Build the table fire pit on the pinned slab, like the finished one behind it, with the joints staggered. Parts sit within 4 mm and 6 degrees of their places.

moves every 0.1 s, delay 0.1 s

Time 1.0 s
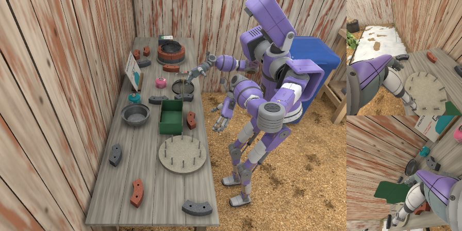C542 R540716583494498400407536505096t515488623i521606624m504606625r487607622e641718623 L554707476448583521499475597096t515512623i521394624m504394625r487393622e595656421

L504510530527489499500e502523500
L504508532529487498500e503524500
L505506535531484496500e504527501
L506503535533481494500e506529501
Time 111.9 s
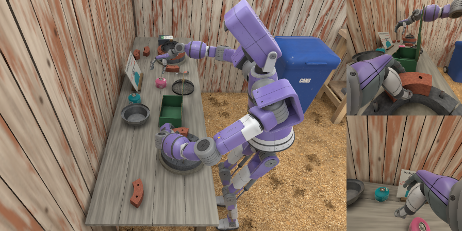C542 R475724619469591471407478531069t514505625i521589626m503589626r487589622e582682601 L505753497551577539540519410047t515488625i521425626m504427625r487429622e538694411

L498480498499499500500t500508500i500488500m500487500r500486500
L494477490497496502500t500508500i500487500m500486500r500485500
L491478481493494504500t500505500r500489500
L487481475490491505500t500501500
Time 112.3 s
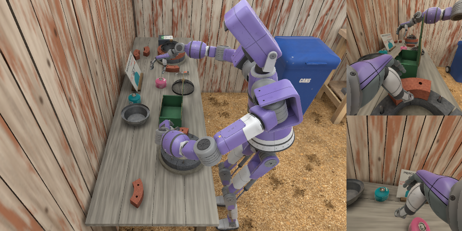C542 R475724619469591471407478531069t514505625i521589626m503589626r487589622e581682601 L503745492546581537544515412068t515496625i521412626m504413625r487414622e537685403

L485486472488489506500
L484490469487488507500e499462479
L483491468487488507500e499460483
L484493469487489506500e499462488
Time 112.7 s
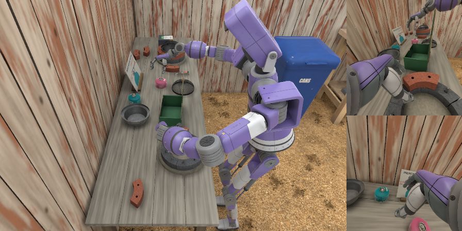C542 R475724619469591471407478531069t514505625i521589626m503589626r487589622e582682601 L496741479532590528558505419069t515495625i521411626m504412625r487411622e537669394

L484496468487489507500e499462493
L483498469487488507500e498461498
L483498470487488507500e498464502
L484500469486489506500e499472503
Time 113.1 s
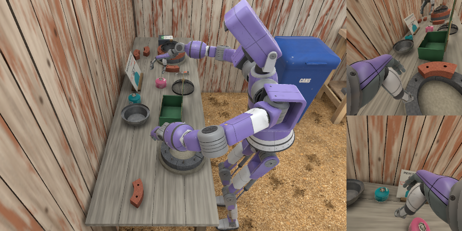C542 R475724619469591471407478530069t514505625i521589626m503589626r487589622e582682601 L487740463518598512573495432069t515495625i521411626m504412625r487411622e536654392

L483499469486489507500e502481500
L484502470487488507500e503495496
L483504469487488507500e505507492
L482505469487488507500e505515490
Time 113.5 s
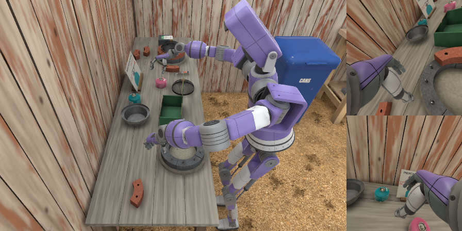C542 R475724619469591471407478531069t514505625i521589626m503589626r487589622e581682601 L481741451509600497583491445069t515495625i521411626m504411625r487411622e538651390

L482505470487488507500e504517492
L483508469486488507500e502515497
L482507469486488508500e499509502
L483511470486488508500
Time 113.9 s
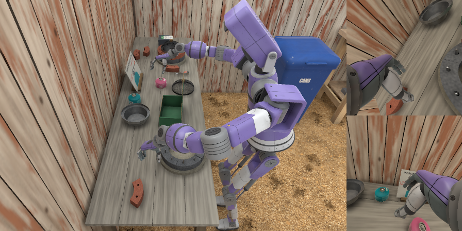C542 R475723619469591471407478531069t514505625i521589626m503589626r487589622e582682601 L473743437500598478592491463069t515495625i521411626m504411625r487411622e539656389

L485515471486488507500
L483514472486489507500
L484516473487489507500
L485518474487488507500
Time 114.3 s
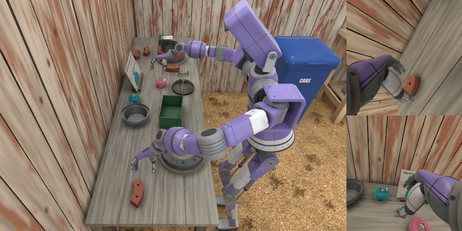C542 R475724619469591471407478531069t514505625i521589626m503589626r487589622e582682601 L466749423496591459598495481069t515495625i521411626m504411625r487411622e536662393

L487519477487488507500
L489518482487489507500e494525519
L492516486488491506500e496525519
L495513490492494504500e497518516
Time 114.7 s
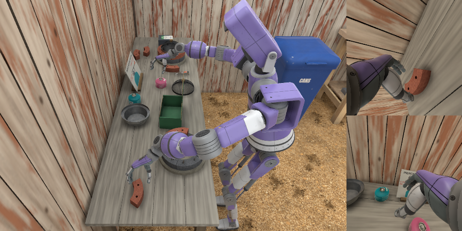C542 R475724619469591471407478531069t514505625i521589626m503589626r487589622e582682601 L461757414497582442600503498069t515495625i521411626m504411625r487411622e533672401

L497507495496497503500
L499505498
hold
L500500500500500500500
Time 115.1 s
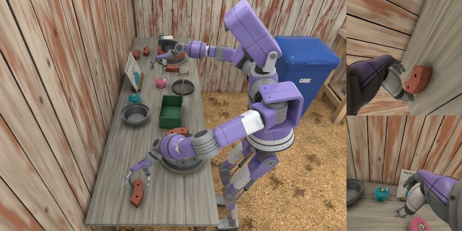C542 R475724619469591471407478531069t514505625i521589626m503589626r487589622e581682601 L461759413496579439600505500069t515495625i521411626m504411625r487411622e533674404

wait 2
L499506498t500499500i500501500m500503500r500503500
L499512495t500497500i500503500m500505500r500505500
L499518493
L499521493t500497500i500503500m500505500r500505500
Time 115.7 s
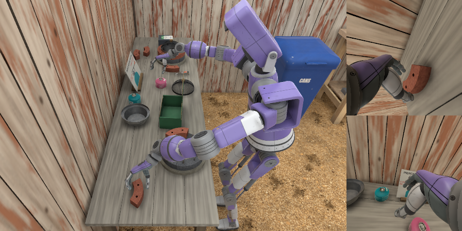C542 R475724619469591471407478531069t514505625i521589626m503589626r487589622e581682601 L460763411496579439600505501064t515493625i521414626m504416625r487415622e534678405

L499521495t500497500i500504500m500505500r500505500
L499519497t500497500m500505500r500505500
L500515499t500497500i500504500m500505500r500505500
L500510500t500496500i500504500m500505500r500505500
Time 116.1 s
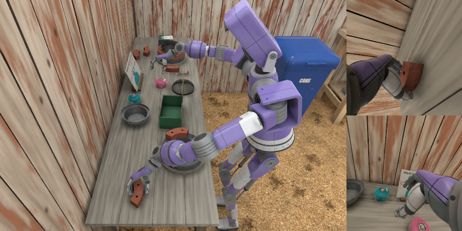C542 R475724619469591471407478531069t514505625i521589626m503589626r487589622e582682601 L460772409496579439600505500055t515490625i521418626m504422625r487421622e534684408

L500504500t500496500i500504500m500505500r500501500
Lt500496500i500505500m500505500
Lt500496500i500505500m501500500r500499500
Lt500496500i500506500
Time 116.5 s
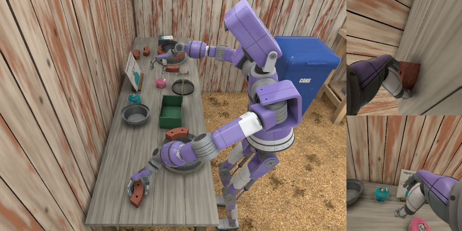C542 R475724619469591471407478531069t514505625i521589626m503589626r487589622e582682601 L460772409496579439600505500047t515486625i521423626m504424626r487421622e535685409

Lt500495500i500506500
Lt500495500i500503500m500501500
Lt500499499
Lt501485497i500510498m500506499r500502500
Lt503470492i499519495m500510497r501504499
Lt504460486i499525492m500513496r501506499
Lr500506499
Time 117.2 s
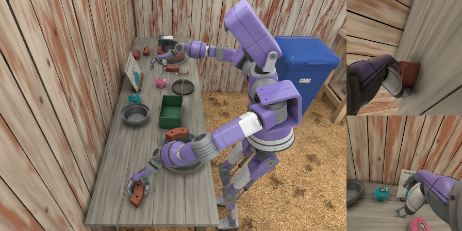C542 R475724619469591471407478531069t514505625i521589626m503589626r487589622e581682601 L460773409496579439600505500040t515481624i521427625m504425625r488422621e535685409

Lt504460486i499525492m500514496
hold
L500497500i500526492r500506499
L500494500
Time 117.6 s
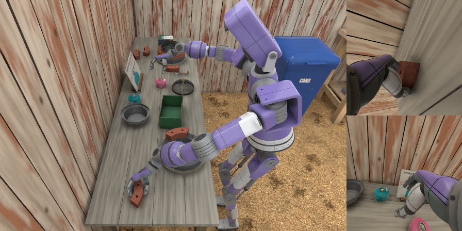C542 R475724619469591471407478531069t514505625i521589626m503589626r487589622e581682601 L460772409496580439600505500039t515481624i520427625m504425625r487423621e535684409

L501487501e497487493
L502479502500502501500e497481488
L505478503500508500500
L508480505500515500500t501459485i499525492m500512496e508484472
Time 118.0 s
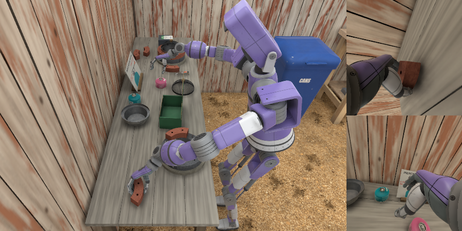C542 R475724619469591471407478530069t514505625i521589626m503589626r487589622e582682601 L461767410494580440600505498039t517481624i522427625m504426625r487424621e534678403

L512481507500519500500e513487467
L513480509500520500500
L516482511500519500500
L518483512500519500500
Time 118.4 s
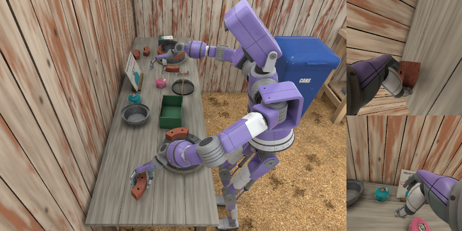C542 R475724619469591471407478530069t514505625i521589626m503589626r487589622e581682601 L466758414476579444594505467039t517481624i522427625m504426625r487424621e540672390

L519485512500519500500
L519487513501519500500t500459485
L520489514500519499500e518496478
L520489514500519500500e518497480
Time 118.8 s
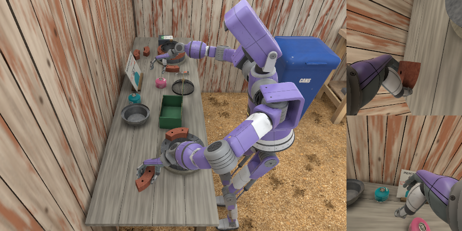C542 R475724619469591471407478530069t514505625i521589626m503589626r487589622e581682601 L473753419463579452583506445039t517481624i522427625m504426625r487424621e547668381

L521490514500519500500
L520490513500519500500
L521493514500519499500
L521493514500519500500
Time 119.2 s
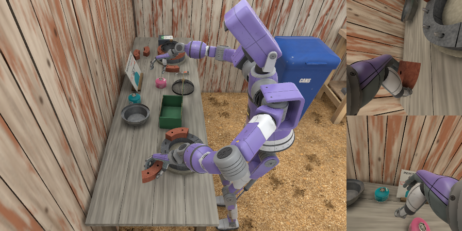C542 R475724619469591471407478531069t514505625i521589626m503589626r487589622e582682601 L482749426450579466561505421039t516481624i522427625m504426625r487424621e554665374

L521494514500520500500t499459485r501505500
L521495514500519500500
L521495514500519500500
L521496514501519499500
